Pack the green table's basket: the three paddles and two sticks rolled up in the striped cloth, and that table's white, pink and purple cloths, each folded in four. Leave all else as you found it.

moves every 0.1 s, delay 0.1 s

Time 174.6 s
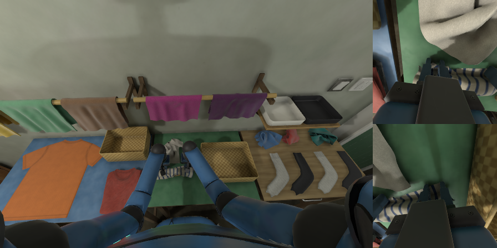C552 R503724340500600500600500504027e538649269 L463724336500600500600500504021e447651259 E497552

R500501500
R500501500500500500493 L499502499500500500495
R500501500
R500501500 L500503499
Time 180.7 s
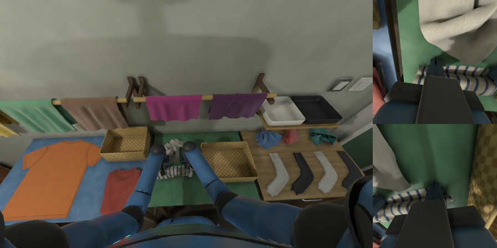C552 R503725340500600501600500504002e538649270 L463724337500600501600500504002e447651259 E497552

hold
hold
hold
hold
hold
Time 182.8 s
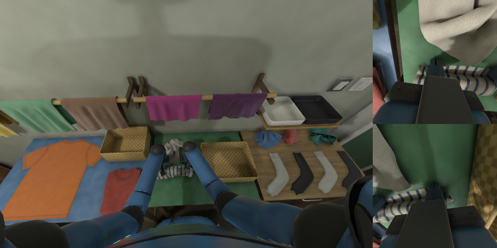C552 R503725340500600501600500504002e538649270 L463724337500600501600500504002e447651259 E497552

R501496501501500500500 L499497502
R501493502502501500500 L498493503501500500500
R500491502502501499500 L498491503502500501500
R501490502502500499500 L498490502503500501500
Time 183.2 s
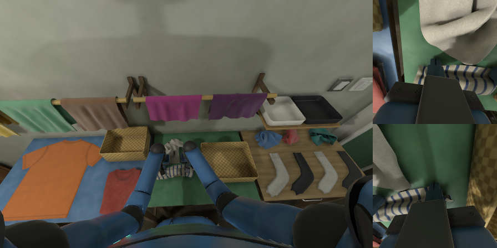C552 R503723340499600502600500503002e538649268 L462723337500600502600500504002e447651258 E497552

R501489501503500500500 L498490501
R501489500503500500500 L498490500502500500500
R501490499503500500500 L498490499503500500500
R501491498503500500500 L498490498503500500500
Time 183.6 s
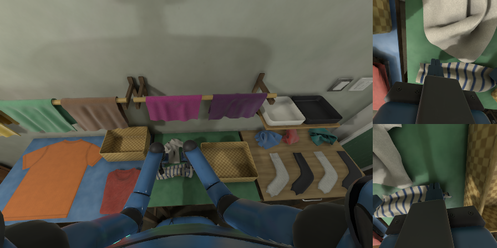C552 R504719341500600505600500503002e539650266 L462719338500600505600500504000e447652257 E497552

R501494498502500500500 L499494498502500500500
hold
hold
L500500500
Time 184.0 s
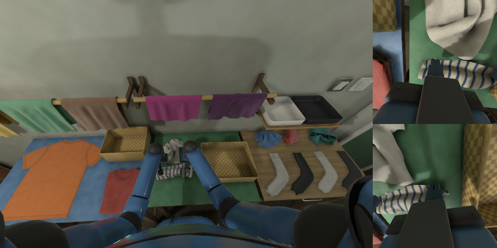C552 R504716340500600509600500503002e540651264 L461716337500600508600500504000e446652254 E497552

hold
hold
hold
hold
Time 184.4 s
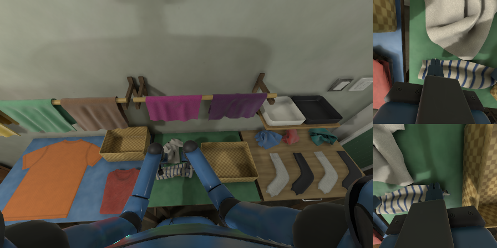C552 R504716340500600509600500503002e540651264 L461716337500600508600500504000e446652254 E497552

hold
hold
hold
hold
hold
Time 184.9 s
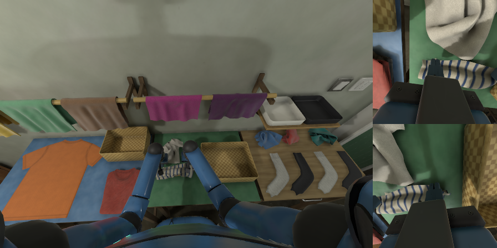C552 R504716340500600509600500503002e540651264 L461716337500600508600500504000e446652254 E497552

hold
hold
hold
hold
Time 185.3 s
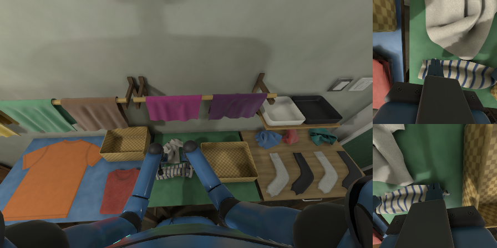C552 R504716340500600509600500503002e540651264 L461716337500600508600500504000e446652254 E497552

hold
hold
hold
hold
L496500499499500500509
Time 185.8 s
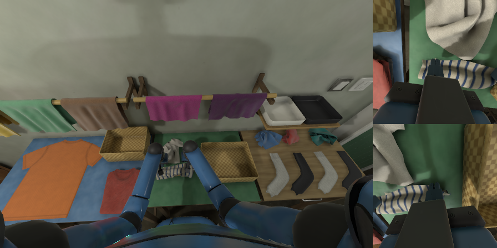C552 R504716340500600509600500503002e540651264 L461716337500600508600500504000e446652254 E497552

L492500498499500500519
L490500497498500500500
L489500497498500500525
L490500497498500500500
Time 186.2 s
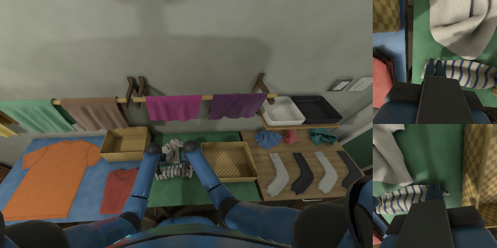C552 R504716340500600509600500503002e540651264 L458716336500600506600500504015e446652254 E497552

L492501497497500500500
L495503497497500500500
L497505497498500500500
L498506498498500500500
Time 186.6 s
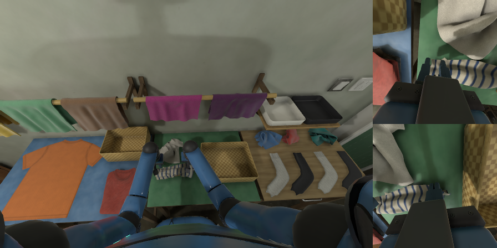C552 R504716340500600509600500503002e540651264 L454716335500600502600500504025e445652255 E497552

L499507498498500500500
hold
hold
hold
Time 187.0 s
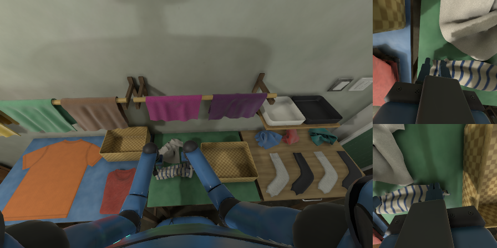C552 R504716340500600509600500503002e540651264 L454719334500600500600500503025e445652255 E497552

hold
L500501500
L500502500
L500503499
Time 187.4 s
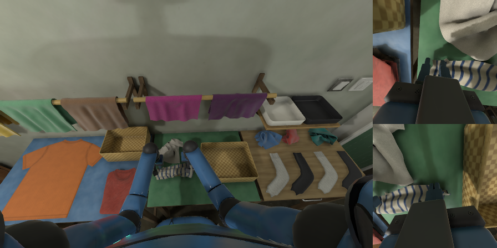C552 R504716340500600509600500503002e540651264 L454719335500600500600500503025e445652255 E497552

L500504499
L500504499
L500504500
L500504500
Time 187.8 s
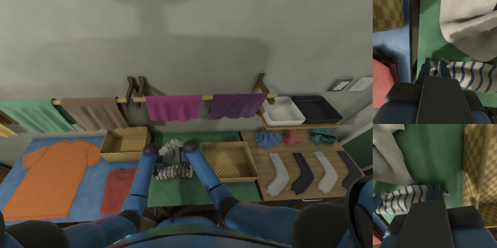C552 R504716340500600509600500503002e540651264 L454721334500600500600500503025e445652255 E497552

L500504499
L500504499
L501504499
L501503500
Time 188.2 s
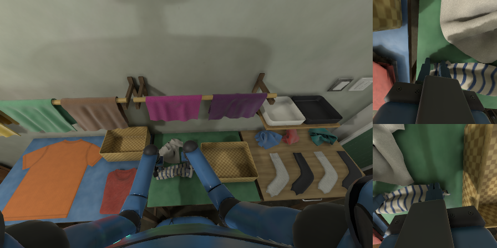C552 R504716340500600509600500503002e540651264 L454723334500600500600500503025e445652255 E497552

hold
hold
hold
hold
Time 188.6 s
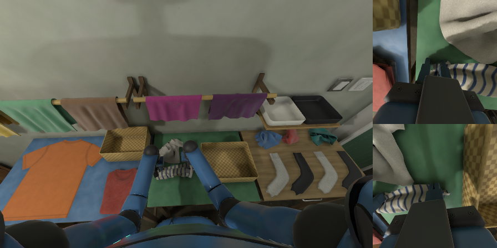C552 R504716340500600509600500503002e540651264 L454724334500600500600500503025e445652255 E497552

L500501499
L500502499
hold
L500501500500500500495
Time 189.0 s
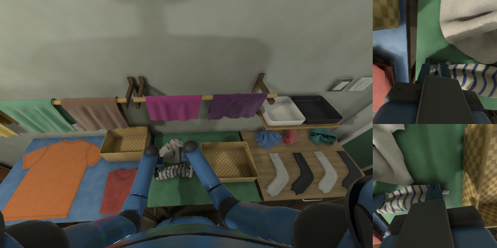C552 R504716340500600509600500503002e540651264 L454724334500600500600500503025e445652255 E497552

hold
L500502500
hold
L500502500500500501495
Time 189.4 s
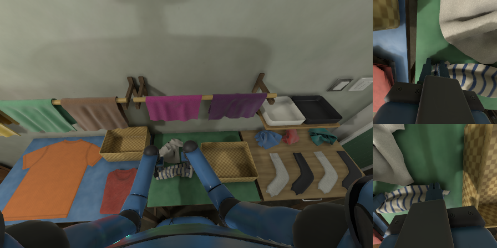C552 R504716340500600509600500503002e540651264 L454724334500600500600500503020e445652256 E497552

hold
L500502500500500500494
hold
L500502500
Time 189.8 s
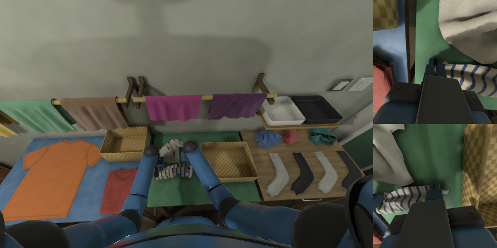C552 R504716340500600509600500503002e540651264 L454724334501600500600499503009e445652256 E497552

hold
L500503500500500501497
hold
L500502499
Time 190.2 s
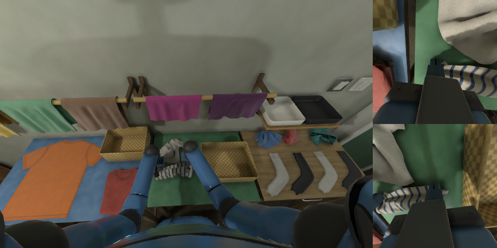C552 R504716340500600509600500503002e540651264 L455724334500600500600500503002e445652256 E497552

hold
hold
L500502499
hold
hold
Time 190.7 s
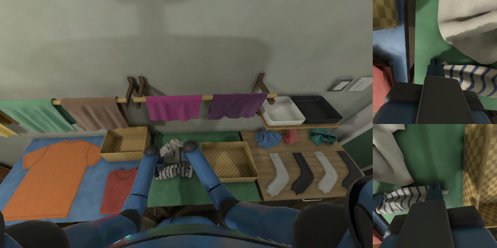C552 R504716340500600509600500503002e540651264 L455724334500600500600500503002e445652256 E497552

L500503500
hold
L500502499
hold
